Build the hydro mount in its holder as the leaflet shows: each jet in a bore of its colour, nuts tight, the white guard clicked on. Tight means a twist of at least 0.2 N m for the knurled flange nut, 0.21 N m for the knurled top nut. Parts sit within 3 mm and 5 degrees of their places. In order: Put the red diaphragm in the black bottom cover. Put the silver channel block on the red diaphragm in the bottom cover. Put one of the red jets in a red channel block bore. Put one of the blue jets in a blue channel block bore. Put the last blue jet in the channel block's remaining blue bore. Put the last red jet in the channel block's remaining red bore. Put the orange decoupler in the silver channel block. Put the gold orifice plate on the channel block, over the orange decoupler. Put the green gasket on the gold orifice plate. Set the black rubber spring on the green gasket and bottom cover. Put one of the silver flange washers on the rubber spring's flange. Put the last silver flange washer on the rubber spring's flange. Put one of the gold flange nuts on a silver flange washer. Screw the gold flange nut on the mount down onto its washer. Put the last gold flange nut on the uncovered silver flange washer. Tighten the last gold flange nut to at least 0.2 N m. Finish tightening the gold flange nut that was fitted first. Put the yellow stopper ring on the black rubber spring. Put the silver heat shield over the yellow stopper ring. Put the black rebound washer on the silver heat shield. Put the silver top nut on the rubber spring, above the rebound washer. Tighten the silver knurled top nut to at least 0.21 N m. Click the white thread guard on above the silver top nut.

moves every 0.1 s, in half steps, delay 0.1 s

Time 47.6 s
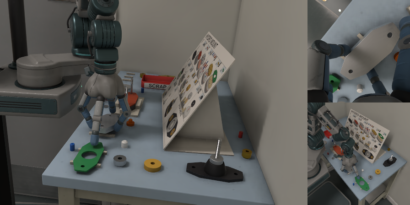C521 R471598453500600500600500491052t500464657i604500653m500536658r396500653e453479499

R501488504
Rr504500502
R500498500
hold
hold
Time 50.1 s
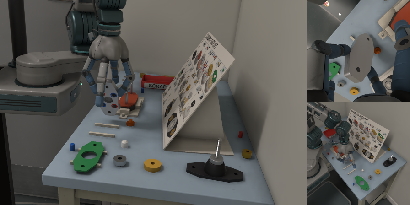C521 R472575460500600500600500491052t500464657i598500656m500536658r402500656e445475517

R496498453
R495498455
R495500455
R496500453
R495500455
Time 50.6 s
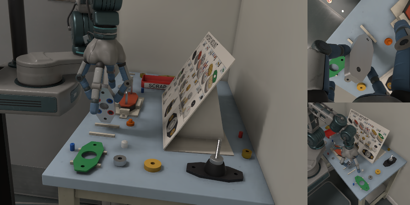C521 R471575448500600500600500491052t500464657i598500656m500536658r402500656e450475507

R495502460
R498504466
R499502479
hold
hold
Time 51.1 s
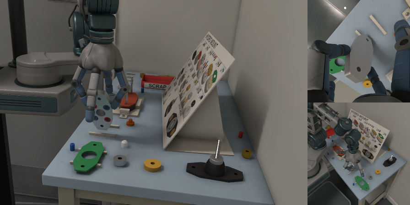C521 R470576441500600500600500491052t500464657i598500656m500536658r402500656e452476501

hold
hold
R499500490e496506493
R497502480
R496506473
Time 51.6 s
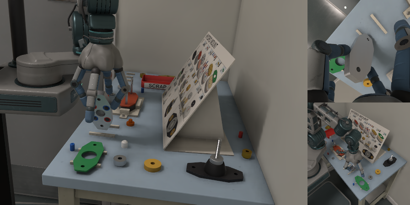C521 R470576439500600500600500491052t500464657i598500656m500536658r402500656e452477499

R497508472
R499514482
R500516494
R500512508
R503502520
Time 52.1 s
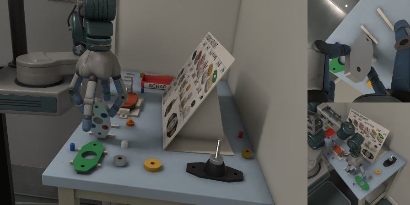C521 R470580436500600500600500491052t500464657i598500656m500536658r402500656e453478495

R502496531
R502494534
R502496534
R502498534
R504500535
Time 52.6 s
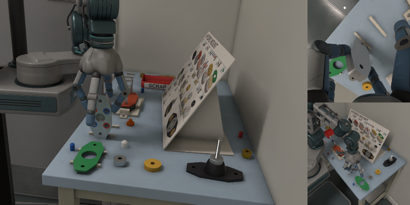C521 R470579443500600500600500491052t500464657i598500656m500536658r402500656e451477501

R504498535
R502502534
R504506533
R504510533
R504512533
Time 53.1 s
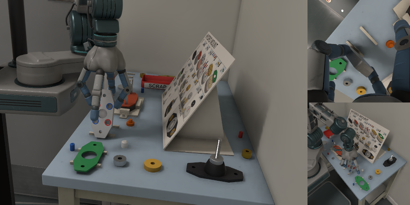C521 R471581453500600500600500491052t500464657i598500656m500536658r402500656e449476509

R504516530
R503518528
R503522525
R501526521
R501530513
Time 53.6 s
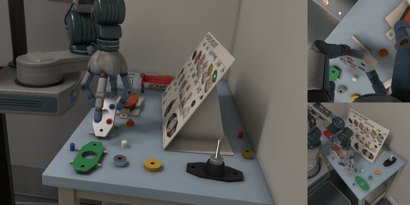C521 R472586460500600500600500491052t500464657i598500656m500536658r402500656e448476511

R500530503
R499532496
R499532490
R499528487
R499524487
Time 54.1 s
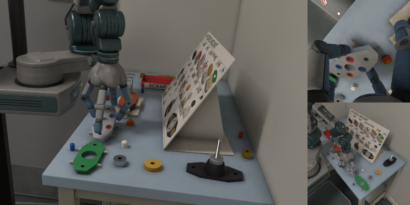C521 R472594459500600500600500491052t500464657i598500656m500536658r402500656e450477506

R499514493
hold
hold
R500500500
R500502500t500508498m500486495
Rt500503499m500495498
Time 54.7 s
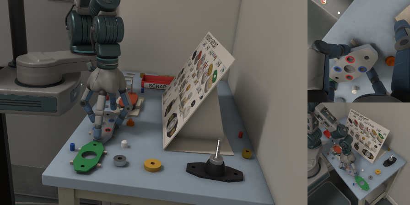C521 R472597458500600500600500491053t500464657i598500656m500536658r402500656e452478502

Rt500499500m500501500
Rt500497500m500503500
Rt500495500m500505500
hold
Rt500499500
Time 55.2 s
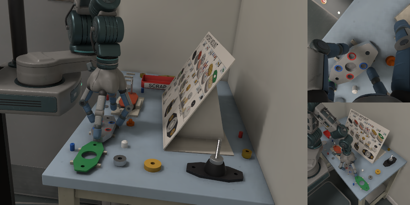C521 R472597458500600500600500491061t500460657i598500656m500540658r401500655e452478502

Rm500501500
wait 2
R499504484r502500501
R497508472
R498510463i503500498m500501500r498500499
R498508469t500499500i514500492r486500492
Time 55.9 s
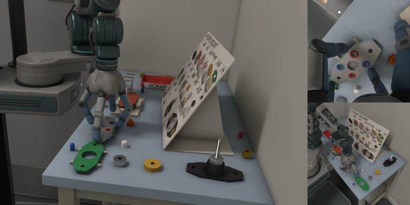C521 R471598455500600500600500491063t500459657i598500656m500541658r402500656e453478499

R497504483i515500491r485500491
Ri515500491r485500491
Ri513500490r487500491
Ri511500491r489500491
Rr492500493
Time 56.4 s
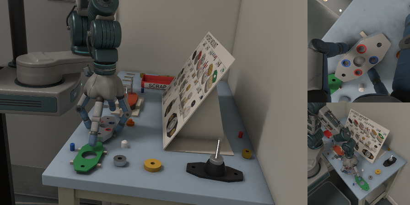C521 R471599451500600500600500491065t500459657i618500644m500542658r383500644e454479495

Ri504500496
R500500503500498500500i502500498
R499500504t500504500m500494500
R500498503i501500499r499500499
Rt500504500m500494500
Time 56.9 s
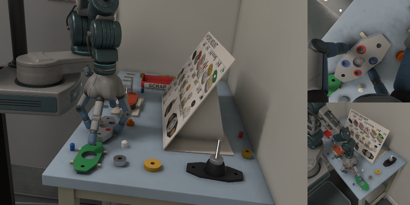C521 R471599452500600500600500492060t500460657i623500639m500540658r377500639e454479496

Rt500504500m500499499
Rt500504500
Rt500502499i499500501m500494498r501500501
Rt500506498i495500505m500485496r505500504
Rt500510496i493500506m500478493r507500506
Rt500511496i493500506r507500506
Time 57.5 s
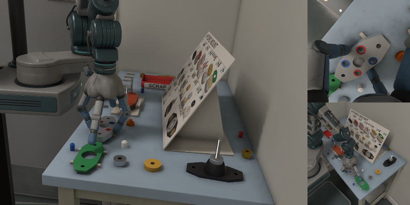C521 R471598452500600500600500492053t500464657i622500640m500536657r378500640e454479496

Rt500512496i493500505r507500505
Ri493500505r507500505
Ri493500505r507500505
Ri493500505r507500505
Ri493500505r507500505
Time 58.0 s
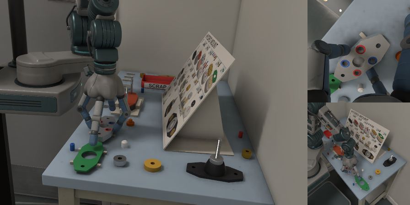C521 R471598452500600500600500492052t500464657i611500648m500535657r389500648e454479496

R500498500i493500504r507500504
R500496500r508500504
R500492500
R500486500i496500502r506500503
R500484500i495500502
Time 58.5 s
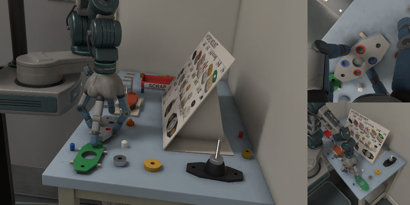C521 R471598452500600500600500492052t500464657i603500653m500535657r399500654e453479497

R500482500
R500482500
hold
hold
hold
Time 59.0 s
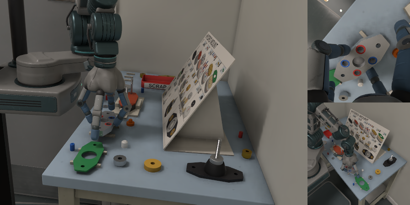C521 R471594452500600500600500492052t500464657i598500655m500535657r402500656e453478499

R500486500
R501470504
R505456517
R511450534
R519446557
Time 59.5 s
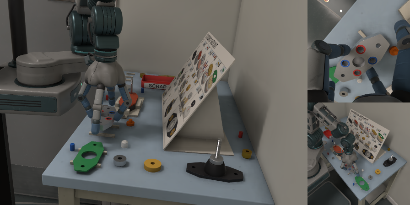C521 R472589453500600500600500491052t500464657i598500655m500536657r402500656e451477504

R526446572
R530452585
R532462592
R534476598
R534488601
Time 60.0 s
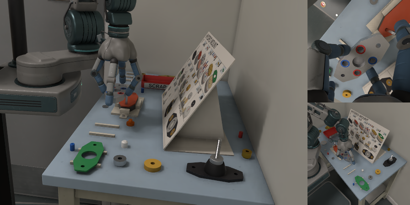C521 R479576475500600500600500491052t500464657i598500655m500535657r402500656e438475525

R534494598
R533496591
R526498575
R521498555501500499500
R511498528
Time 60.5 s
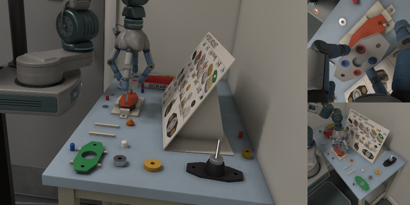C521 R487575498499600500600501491052t500464657i598500655m500535657r402500656e431475529

R504498510
hold
hold
hold
R493500507
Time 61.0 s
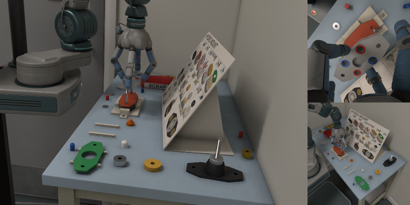C521 R488575501500600500600500491052t500464657i598500655m500535657r402500656e431475529

R486502520
R483506522
R487510518
R494514508
R497516503
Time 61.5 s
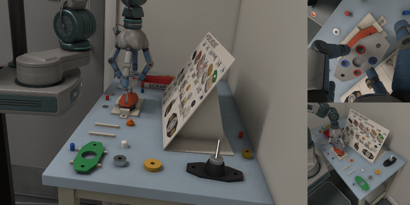C521 R485577505500600500600500491052t500464657i598500655m500535657r402500656e428475531

R500516500
R500516500
R500516500
R500516500
R500516500
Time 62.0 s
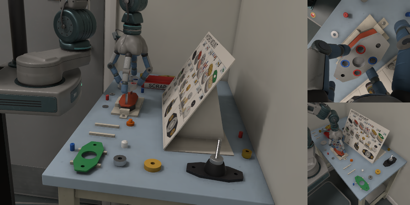C521 R485581505500600500600500491052t500464657i598500655m500535657r402500656e430475530

R499516499
hold
R500502500
hold
hold
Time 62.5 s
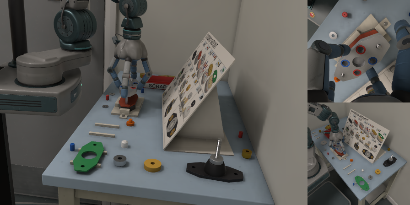C521 R485584505500600500600500491052t500464657i598500655m500536657r402500656e433475529

hold
R500508500
R500520500
R500528500
R499528499
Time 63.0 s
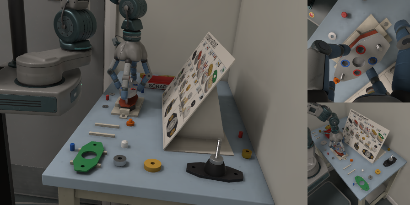C521 R485586505500600500600500491052t500464657i598500655m500536657r402500656e434475528

R499526499
R500522500
R500514500
Rt500512496i499500501m500482494
hold
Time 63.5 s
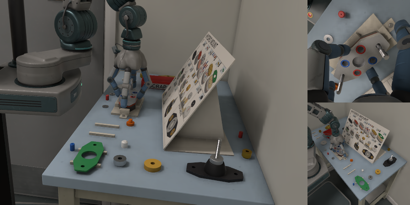C521 R485593505500600500600500491052t500464657i598500655m500536657r402500656e440475525

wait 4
R501500499
hold
hold
R500502500t500509497m500486496
Rt500503499m500495499
R500500500t500499500m500501500
Rt500497500m500503500
Rt500496500m500504500
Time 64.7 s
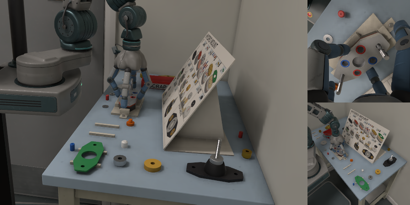C521 R485593505500600500600500491055t500463657i597500656m500537658r402500656e440475525

hold
Ri506500497m500503500r494500497
Ri515500491r485500492
Rt500499501i518500489r485500491
Ri517500489m500501500r486500490
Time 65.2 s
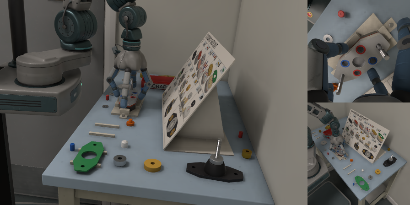C521 R485593505500600500600500491063t500459657i609500650m500541658r391500650e440475525

Ri512500491r488500491
Ri509500493r489500492
Ri506500495
Rr496500496
R499490499
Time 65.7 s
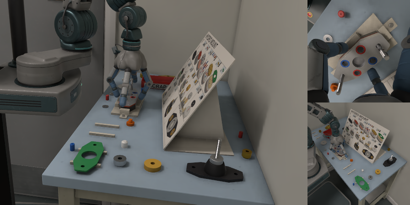C521 R485593505500600500600500491065t500458658i623500639m500542658r377500639e440475525

R499474499
R492462500
R477460503
R469474502
R466498502
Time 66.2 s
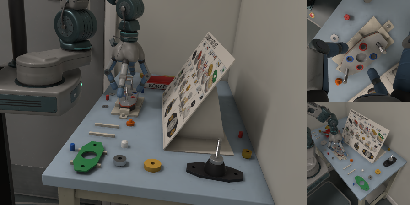C521 R481585505501600500600499491065t500458658i624500639m500542658r376500638e430475530

R475510503
hold
R496502501
hold
hold
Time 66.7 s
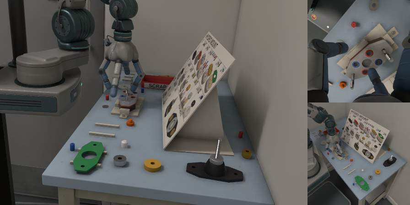C521 R477587506500600500600500491065t500458658i624500639m500542658r376500638e428475531

Rt500499500
Rt500492502i496500503m500508502r504500503
Rt500476504i487500510m500524504r514500510
Rt500461502i477500516m500541502r523500516
Rt500461498i475500515m500543498r525500515
Rt500472495i481500510m500531495r519500510
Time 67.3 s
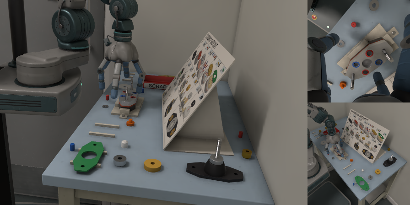C521 R477587506500600500600500491138t500421661i604500653m500578661r396500652e428475531

Rm500516496r511500505
hold
Rt500498500
R501498499
R507486496500502500500
R516474490500504500500t500505500i494500500m500495500r506500500
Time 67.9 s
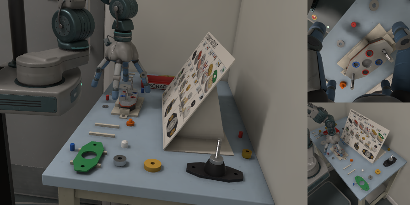C521 R477586505500600500600500491160t500406657i594500657m500594657r406500657e428475531

R526460483500508500500
R536450476500510500500t500504500i494500500m500495500r505500500
R548446469500512500500t500505500i495500500m500495500r505500500
R560448464500514500500t500505500i494500500m500495500r505500500
R565450461500516500500t500504500i495500500m500495500r505500500
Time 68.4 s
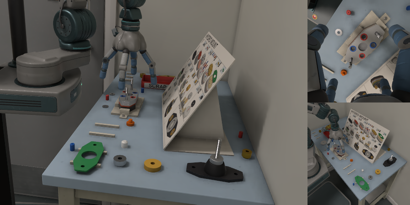C521 R485576501500600500599500484156t500412658i587500657m500587658r413500657e429475530

R567450460500516500500t500504500i495500500m500495500r505500500
R566450458500516500500t500504500i495500500m500495500r505500500
R561454462500514500500t500504500i495500500m500496500r505500500
R538472476501510499500t500504500i495500500m500496500r505500500
R514490492t500504500i495500500m500496500r505500500
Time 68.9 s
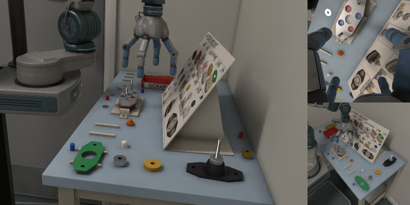C521 R503562490499600500595500469139t500420658i578500657m500579658r422500658e443475522

R501498499t500504500i495500500m500496500r505500500
R500500500500500500500t500504500i495500500m500496500r505500500
Rt500504500i495500500m500496500r505500500
Rt500504500i495500500m500496500r505500500
Rt500504500i495500500m500496500r505500500
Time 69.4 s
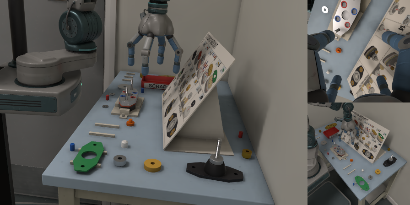C521 R504561490500600500595500468128t500427658i571500657m500574658r429500658e443475522

Rt500504500i495500500m500495500r505500500
Rt500504500i495500500m500495500r505500500
Rt500504500i495500500m500495500r505500500
Rt500504500i495500500m500495500r505500500
Rt500504500i495500500m500495500r505500500
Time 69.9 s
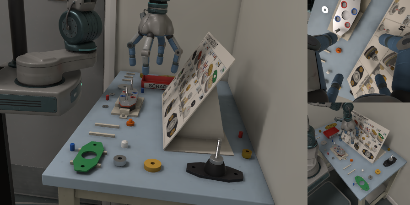C521 R504561490500600500595500468115t500433658i564500657m500567658r436500657e443475522

Rt500504500i495500500m500495500r505500500
Rt500504500i495500500m500495500r505500500
Rt500505500i495500500m500495500r505500500
Rt500505500i495500500m500495500r505500500
Rt500505500i495500500m500495500r505500500
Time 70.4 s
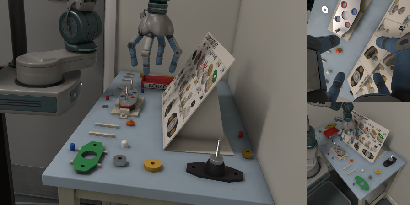C521 R504561490500600500595500468102t500439658i557500657m500560658r443500658e443475522

Rt500505500i495500500m500495500r505500500
Rt500505500i495500500m500495500r505500500
Rt500505500i495500500m500495500r505500500
Rt500505500i495500500m500495500r505500500
Rt500505500i495500500m500495500r505500500
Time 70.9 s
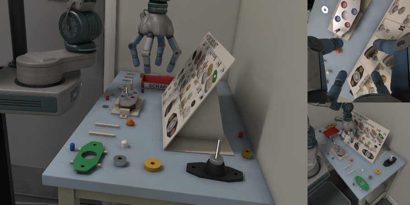C521 R504561490500600500595500468087t500447658i550500657m500553658r450500658e443475522

Rt500505500i495500500m500495500r505500500
Rt500505500i495500500m500495500r505500500
Rt500505500i495500500m500495500r505500500
Rt500506500i495500500m500495500r505500500
Rt500506500i495500500m500494500r505500500
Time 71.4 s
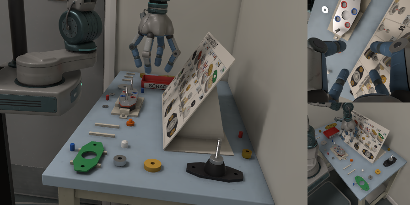C521 R504561490500600500595500468074t500454658i544500658m500547658r456500658e443475522

R501498499t500506500i495500500m500494500r505500500
R509494497t500506500i495500500m500494500r505500500
R517490495500502500500t500506500i495500500m500494500r505500500
R527484493500504500500t500506500i495500500m500494500r505500500
R535478490500506500500t500506500i495500500m500494500r505500500e523500478
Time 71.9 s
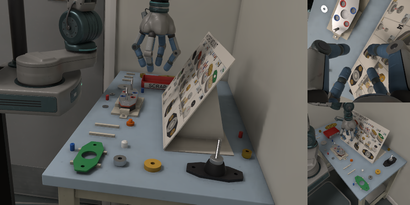C521 R505560489500600500595500468056t500463658i537500657m500539658r463500658e444475522

R541474488500508500500t500506500i495500500m500494500r505500500e524498471
R547470482500508500500t500506500i495500500m500494500r505500500e529500466
R547466482500508500500t500506500i495500500m500494500r505500500e530500462
R547462479501510499500t500506500i495500500m500494500r505500500e530500456
R546460475501510499500t500506500i495500500m500494500r505500500e529500452
